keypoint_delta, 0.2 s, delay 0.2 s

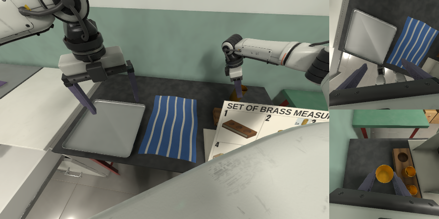R 404 444 474, 48 86 -16, -34 1 -94, 56. L -162 296 258, 0 100 0, 93 0 38, 128. Base. Camera 556, 0 79 62, 100 0 0

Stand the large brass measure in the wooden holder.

R579486421489499423451498480 L500500500 B500500500
